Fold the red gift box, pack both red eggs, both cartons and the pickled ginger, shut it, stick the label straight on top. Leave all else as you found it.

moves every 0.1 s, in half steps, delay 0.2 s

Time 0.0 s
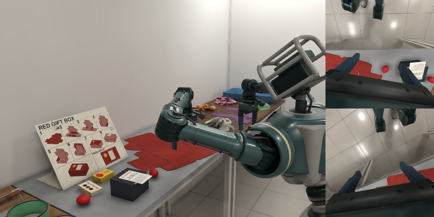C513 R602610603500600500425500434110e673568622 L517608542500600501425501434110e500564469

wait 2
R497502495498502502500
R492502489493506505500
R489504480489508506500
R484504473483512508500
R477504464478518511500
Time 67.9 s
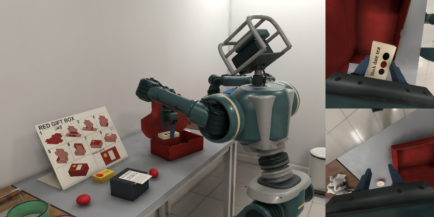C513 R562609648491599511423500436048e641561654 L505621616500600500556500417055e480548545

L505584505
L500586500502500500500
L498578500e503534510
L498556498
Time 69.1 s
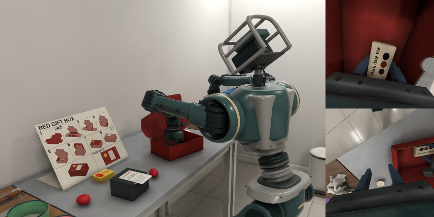C513 R562609648491599511423500436048e641561654 L509648620500600500562500421060e484563556

R505500505 L500494500
R536496533 L500462500
R560492557 L500428502
R546494543 L500402500
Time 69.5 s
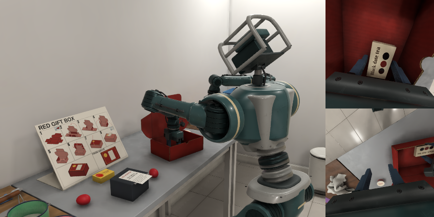C513 R563609649491599511423500436048e641561654 L509647620500600500562500421067e484563556

R516498514 L501394496500502500500e499442482
R500500502500500498500 L501408476500514500500e492444471
R500500500 L505432452498528500500e482458457
L507452426498544500500e470468439
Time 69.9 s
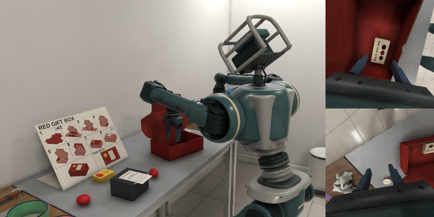C513 R571608657491599511423500436048e650562652 L509626619500600501560501420067e483552552

L510462406498558498500
L511468398498562498500
L510470400498562500500
L506472402498562500500
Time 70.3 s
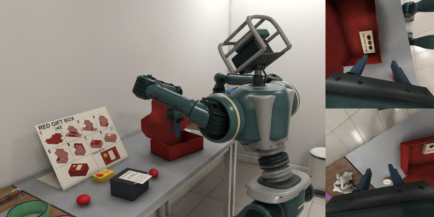C513 R571608657491599511423500436048e650562652 L511615602500600500528500404067e477545539

L499476409498562498500
L486482417498562498500e480504416
L470490427498562500500
L447504448498562500500
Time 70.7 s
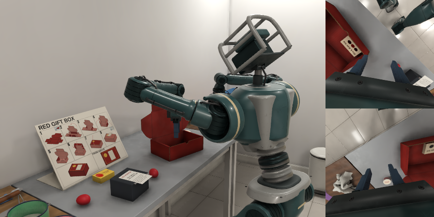C513 R571608657491599511423500436048e650562652 L511609581500600501480501402067e471544520

L424518465498564500500
L409526475498562500500
L402528478498562500500
L400528479500562500500e499528451
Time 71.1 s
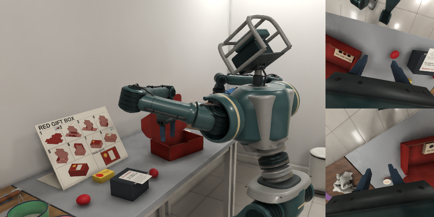C513 R571608657491599511423500436048e650562652 L497611570500600500438500422067e468549503

L398530481500564500500e501522462
L400528481500564500500
L400530481500564500500
L400528481500564502500
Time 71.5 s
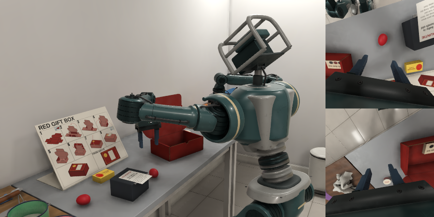C513 R571608657491599511423500436048e650562652 L475617566501600500409501459067e467556492

L400528481500564502500
L400528481500562502500
L398528481500562500500e497508508
L400528481500564500500e495506518
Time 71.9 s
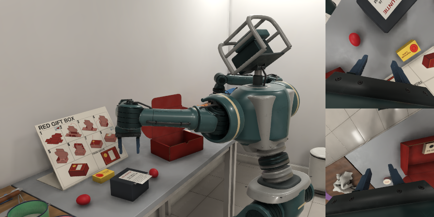C513 R571608657491599511423500436048e650562652 L453623561501600500400501505067e467561488

L403530484500562502500e495510523
L421546487500550502500e494518525
R500498500 L445556490502534502500e495516523
L472540496500518502500e498512514
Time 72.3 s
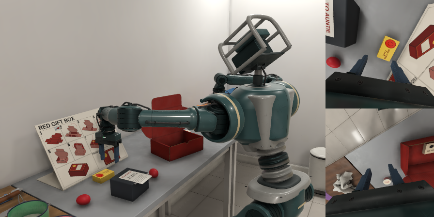C513 R571608657491599511423500436048e650562652 L431630557501600500413501549067e466563491

hold
L500500502500502500500
hold
hold
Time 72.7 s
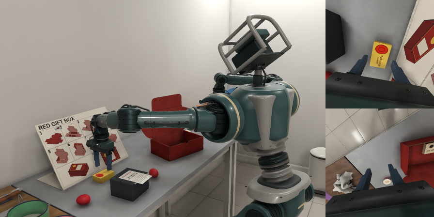C513 R571608657491599511423500436048e650562652 L426637556500600499419500559067e465566494

L502498500500500500507
hold
L500500500
hold
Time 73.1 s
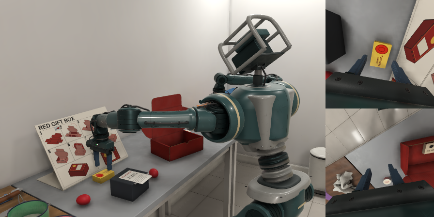C513 R571608657491599511423500436048e650562652 L426637556500600500419501559074e465566494

L500506500
L498530500500498500500
L494554497
L496554497
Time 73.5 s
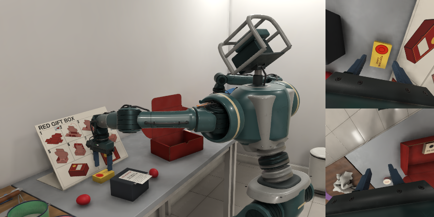C513 R571608657491599511423500436048e650562652 L426638556500600500419500559074e465566494

L498538498
L500518500
hold
L500500500
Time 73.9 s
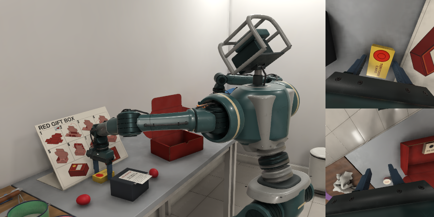C513 R571608657491599511423500436048e650562652 L425648556500600500419501558074e465570496

hold
hold
hold
L500500500500500500496
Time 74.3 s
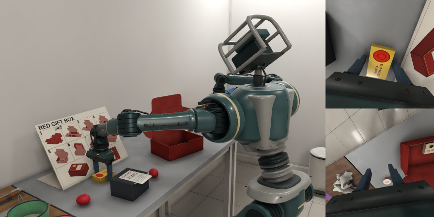C513 R571608657491599511423500436048e650562652 L425649556500600500419500558074e465570497

hold
L500500500500500500496
hold
L500500500500500500496
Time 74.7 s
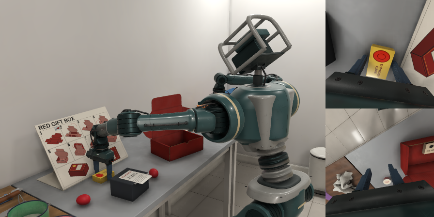C513 R571608657491599511423500436048e650562652 L425649556500600500419500558067e465570496

hold
L500500500500500500496
hold
L500500500500500500496
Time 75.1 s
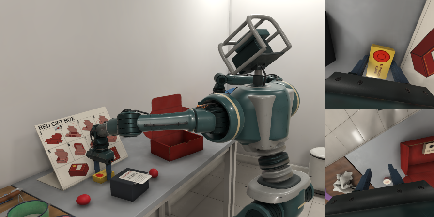C513 R571608657491599511423500436048e650562652 L425649556500600500419500558063e465570496

hold
L500500500500500500496
hold
hold
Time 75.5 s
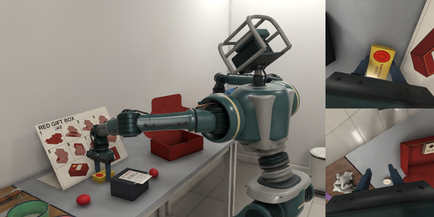C513 R571608657491599511423500436048e650562652 L425649556500600500419500558055e465570496

hold
L500500500500500500496
hold
hold
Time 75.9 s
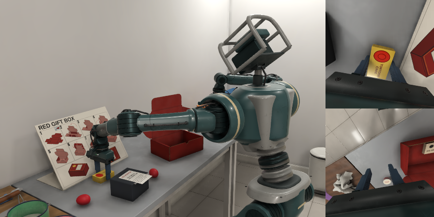C513 R571608657491599511423500436048e650562652 L425649556500600500419500558053e465570496

L500472500
L504442503
L518422515e504468486
L536422528500502500500e503464494
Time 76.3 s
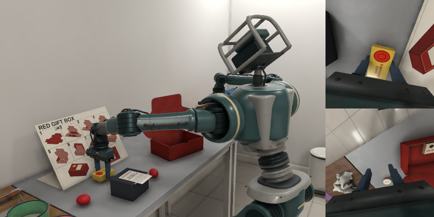C513 R571608657491599511423500436048e650562652 L425645556500600500419500558053e465570496

L564444548500504500500
L586472563500506500500
L595486570500508500500
L595488570500508498500e498488544
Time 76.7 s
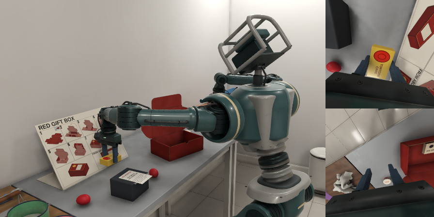C513 R571608657491599511423500436048e650562652 L436631564500600500420500560053e466563495

L595488570500508498500e500482555
L593488570500508500500
L593488570500508500500
L595488570502506498500
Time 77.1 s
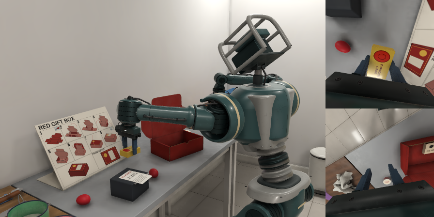C513 R571608657491599511423500436048e650562653 L457628579500600500424500565053e465560504

L593488570502506498500e513486575
L593488572500508500500e520484584
L592488574500508500500e526490587
L592490574500508500500e532490585
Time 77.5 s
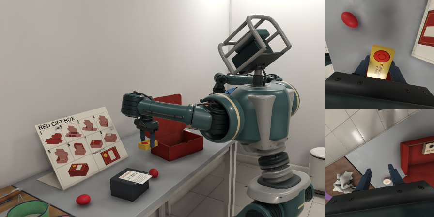C513 R571608657491599511423500436048e650562652 L478625595500600500427500569053e467558519

L590488574502508500500
L590488574502508500500
L590490574500506500500
L590490576500506500500e561494582
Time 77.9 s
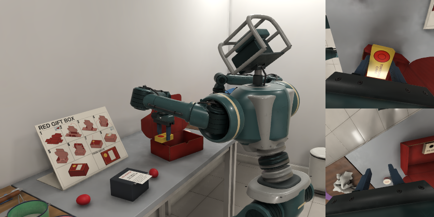C513 R571608657491599511423500436048e650562652 L499623611500600500432500573053e474556539

L590490576502508500500
L586492573502508500500
L571514557502506500500
L547540539502504500500
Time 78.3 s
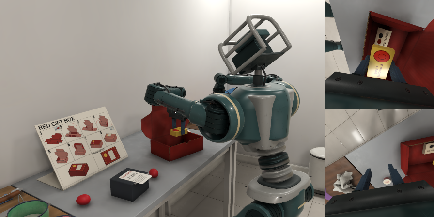C513 R571608657491599511423500436048e650562652 L519621628500600500436500577053e487556557

L521566519e523536524
L505582505e508540511
L500588498e505540507
L498580500
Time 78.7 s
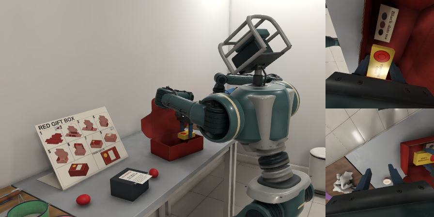C513 R571608657491599511423500436048e650562652 L528631635500600500438500578053e497562567

L500556500
L500532500
L500514500
hold
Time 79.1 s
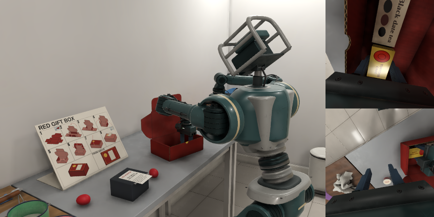C513 R571608657491599511423500436048e650563652 L528647635500600500438500578053e499570569

hold
hold
R500500500500500500529 L500500498500500500512
hold
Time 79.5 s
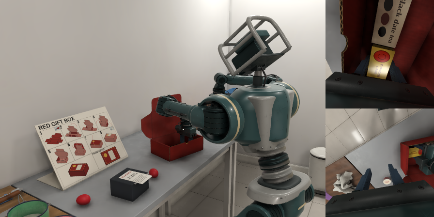C513 R571608657491599511423500436048e650562652 L528648635500600500438500578053e499572569

hold
hold
hold
hold
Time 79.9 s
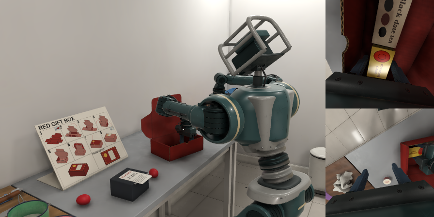C513 R571608657491599511423500436067e650562652 L528648635500600500438500578065e499571569

R495510521502494502500e502500500 L500480502
R487524561503486505500e504504501 L500444502
R483536588505480507500 L500412500
R480540594507476509500 L500394500
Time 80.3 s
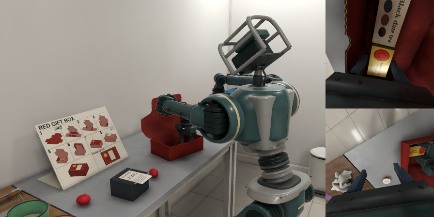C513 R571609659490599511424500435077e650562652 L528646635500600500438500578065e499570569

R478538596509476509500 L491400491500490500500
R476538596509476509500 L477426474502476500500
R466538592509476509500 L464456456502462498500e456460455
R455540586507476509500 L450474442504448499500e444464439
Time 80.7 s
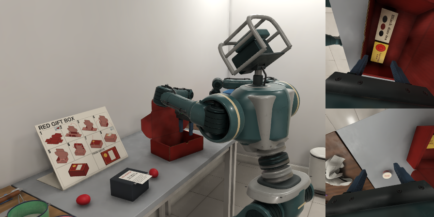C513 R566618681481597514438499422077e648566653 L526623633500600501434499575065e496559566

R439536572507476509500 L445484433506440499500e440472429
R421532555507478509500 L442486429506436499500e442478423
R408526535507480509500 L442484429506436499500e449478420
R401522516505482509500 L443484431506438499500e457482421
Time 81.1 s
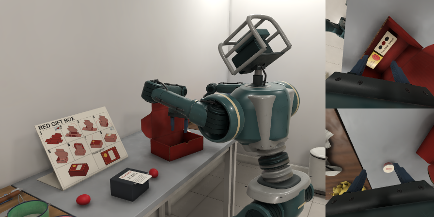C513 R555626699473595514453499412077e638571655 L515617621499600505410497542065e485552553

R408528505505486507500 L441486431504436499500e461486420
R434546498503490505500 L441486431504436499500e468484416
R462544499 L441484431506438499500
R484524500 L441484431506438499500
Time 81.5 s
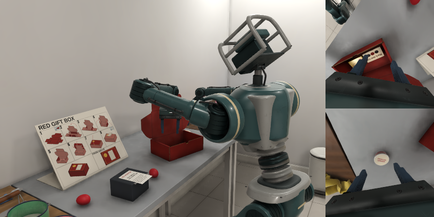C513 R535632702466593513464500407077e618575654 L502614605497600509400497495065e474548535

R496504499 L441484431504436499500
L441484431504436499500
L455488447504452499500
L479494475502478500500e498496469
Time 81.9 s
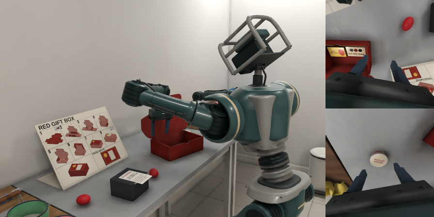C513 R532637702465593513465500406077e613578653 L489610590493599511414499449065e469546516

hold
hold
hold
R500530500500500500496
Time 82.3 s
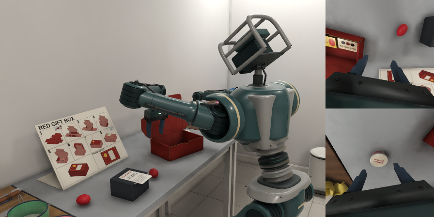C513 R532637702465593513465500406077e613578653 L485609585491599511423500436065e468546507

R500558502
R500558502500500500496
R500538502500500502496
R500520500500500502496
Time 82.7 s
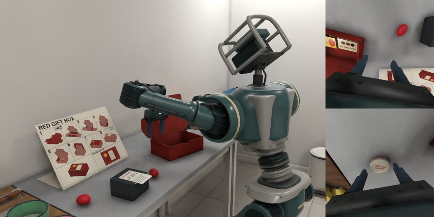C513 R532645702465593513465500406071e612582652 L485609585491599511423500436065e468546507

R500506500500500500496
R500500500500500498496
R500500500500500500496
R502500500500500500496
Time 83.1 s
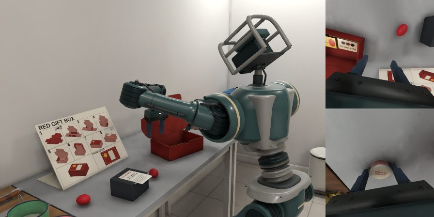C513 R532649702465593513465500406063e611584651 L485609585491599511423500436065e468546507

R502500500500500500496
R500500500500500500496
R500500500500500500496
hold
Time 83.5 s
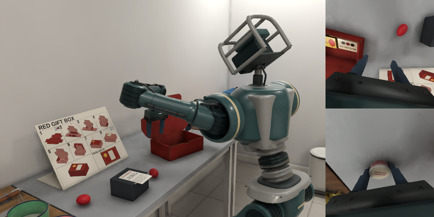C513 R532649703465593513465500406056e611584651 L485609585491599511423500436065e468546507

R500500500500500500496
hold
hold
R500474500
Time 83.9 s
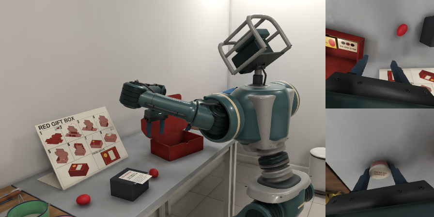C513 R532649703465593513465500406056e611584651 L485609585491599511423500436065e468546507

R502444500
R514422498500502500500e533456513
R535418493500504500500e556452516
R567434485500508500500e589464515
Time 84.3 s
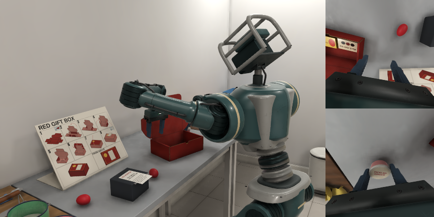C513 R533641702465593513465500406056e612582652 L485609585491599511423500436065e468546507

R591458475500514500500e612476508
R590474450500516500500e613478500
R575478426500516500500
R552482406498516500500
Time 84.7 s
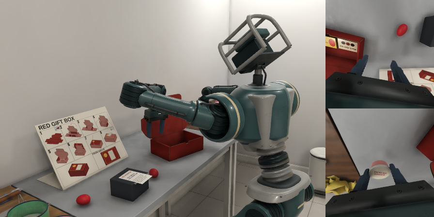C513 R548628698466593517457501410056e630574655 L485609585491599511423500436065e468546507

R527486397498518500500
R493488398498518500500
R457490403498520500500
R429492415498518500500e423492513
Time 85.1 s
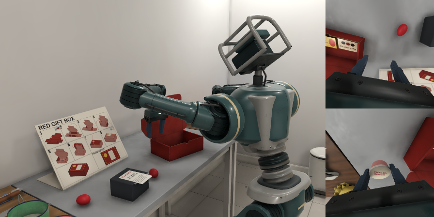C513 R558625680468592520448500415056e648571653 L485609585491599511423500436065e468547507

R413492429500516500500e401490512
R406492440500516500500e390494506
R403494446500516500500e385494496
R401494447500516502500e387496488
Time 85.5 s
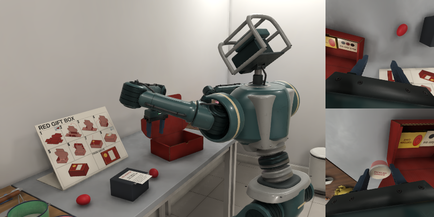C513 R544623661471593524436500423056e634569655 L485609585491599511423500436065e468546507

R401492447500516502500e390494478
R403494447500516500500
R410500451500514500500
R433522462500510502500
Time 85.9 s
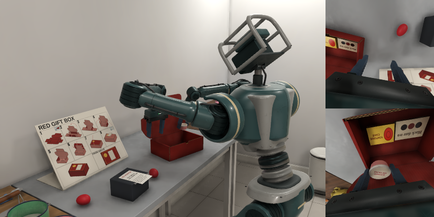C513 R520621648475593528426500433056e609568653 L485609585491599511423500436065e468546507

R461550478
R483572491500502502500
R496584497e495538495
R502582500e497534495
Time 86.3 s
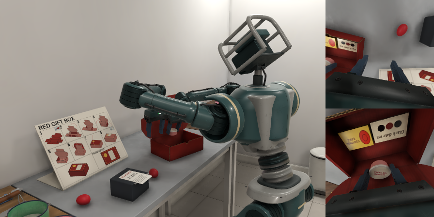C513 R508626641477593529422500438056e592571645 L485609585491599511423500436065e468546507

R502572500
R500552500
R500532500
R500512500
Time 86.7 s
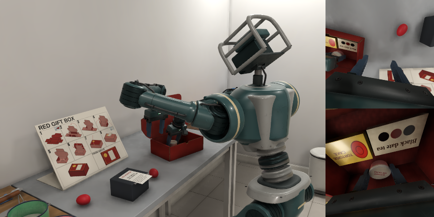C513 R507645641477593529421500438056e591579644 L485609585491599511423500436065e468546507

hold
R500500500
hold
R500500500500500498512 L500500500500498500496
